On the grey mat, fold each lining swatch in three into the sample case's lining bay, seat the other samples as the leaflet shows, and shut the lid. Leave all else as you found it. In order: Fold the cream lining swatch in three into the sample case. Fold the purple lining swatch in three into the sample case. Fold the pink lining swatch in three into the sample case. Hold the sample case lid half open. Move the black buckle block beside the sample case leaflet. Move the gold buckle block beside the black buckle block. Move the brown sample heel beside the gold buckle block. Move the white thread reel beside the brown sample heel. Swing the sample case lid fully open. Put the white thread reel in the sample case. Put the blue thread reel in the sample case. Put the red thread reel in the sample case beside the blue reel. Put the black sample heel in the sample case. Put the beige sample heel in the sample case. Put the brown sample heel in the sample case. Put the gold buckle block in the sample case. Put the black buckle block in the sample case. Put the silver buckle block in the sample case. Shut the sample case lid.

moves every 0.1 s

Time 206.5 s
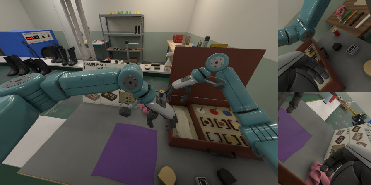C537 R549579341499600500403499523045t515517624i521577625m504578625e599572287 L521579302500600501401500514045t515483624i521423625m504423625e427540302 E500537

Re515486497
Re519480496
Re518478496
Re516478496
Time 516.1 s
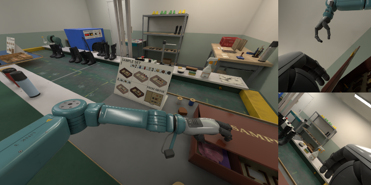C537 R640536268506590544513456589036t515521624i521572625m504572625e620559183 L568580290573568494432573506036t515479624i521427625m504427625e446562301 E500537

R502499484501501500500e494508495
R502499485501501500500i500501500e495510497
R502500486501501500500i500499500m500499500e496510499
R501501488501500500500e497508500 Lt499498500
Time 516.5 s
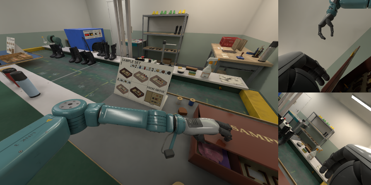C537 R641536261507589546514454587035t516522624i521572625m504572625e618563181 L568581290573568494432573506036t515479624i521427625m504427625e446562301 E500537

R500500493i500499500e499505501
hold
hold
Lt500498500
L500499500
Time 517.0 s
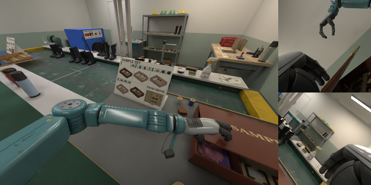C537 R641536259507588546514453587034t516522624i521571625m504571625e617564182 L568580290573568494432573506036t515479625i521427625m504427625e446562301 E500537

L501495501498500501500
L502491503496500502500
L502487504495500503500
L503485505495500503500t501498499
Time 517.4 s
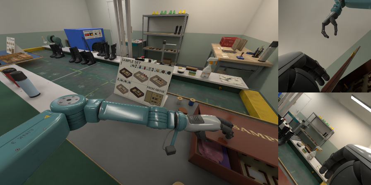C537 R641536259507588546514453587034t516522624i521571625m504571625e617564182 L569577291572569490431572502036t515479625i521427625m504427625e446556302 E500537

L503484506494500504500
L503483506493500504500
L504481507492500504500
L505481508492500504500
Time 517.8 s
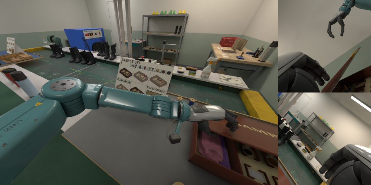C537 R641536259507588546514453587034t516522624i521571625m504571625e618564182 L570570294568571483427568495036t515479624i521427625m504427625e450540303 E500537

L505481509492500505500t500498500e514452493
L505481510492500505500
L506481511492500505500
L506481512492500505500e518464485
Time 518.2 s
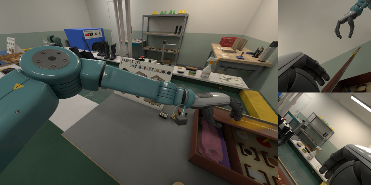C537 R641536259507588546514453587034t516522624i521571625m504571625e617564182 L572562298563573474423562487036t515478624i521427625m504427625e456521299 E500537

L506482512492500505500e516475487
R500500500 L506483512492499504500t500499501e516482489
L506484512492499504500e516485489
L506486511492500504500e515490490
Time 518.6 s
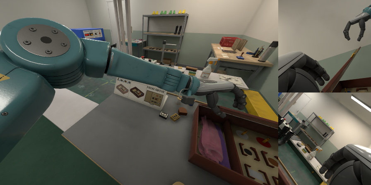C537 R641536259507588546514453587034t516522624i521571625m504571625e617564182 L574555303559573466419556480037t515479625i521427625m504427625e463512294 E500537

L506487511493500504500t500498500e513496493
L506488510494500504500e511500495
L505491509495500503500
L504492508496499502500
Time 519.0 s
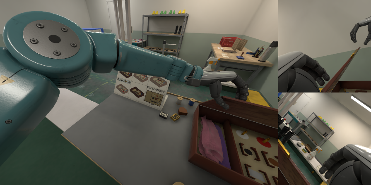C537 R641535259507588546514453587034t516522624i521571625m504571625e618564182 L577549306555573458416549476036t515479625i521427625m504427625e469511291 E500537

L503496505497499501500t500498499
hold
L500500500
hold
R500501501t500501500
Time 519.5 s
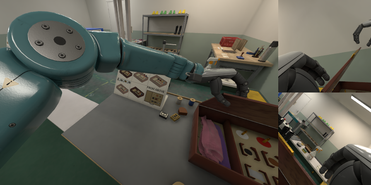C537 R641536259507588546514453587034t516522624i521571625m504571625e617564182 L577548308555572457416548474035t515478624i521427625m504427625e470511291 E500537

R502505503
R504510506i500501500
R505513509i500499500
R505514510500501499500i500501500 Lt500500501
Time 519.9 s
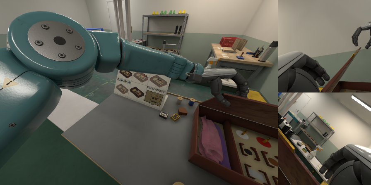C537 R642539262507588546514453587034t516522624i521571625m504571625e617565182 L577548308555572457416548474035t515478624i521427625m504427625e470511291 E500537

R506514510t500505500i500498500m500498500
R506514510t499502500
R505512510t500504499i500497500
R504509510t500499500i500499500 Lt500500499
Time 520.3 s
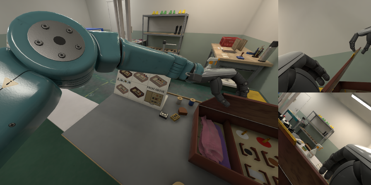C537 R644545266508588546514453587029t515525624i521569625m504569625e616568182 L577548308555572457416548474036t515479625i521427625m504427625e470511291 E500537

R504506509t500499500
R505503507
R504501506t500503500i500498500m500498500
R503499505t500501500i500499500m500499500
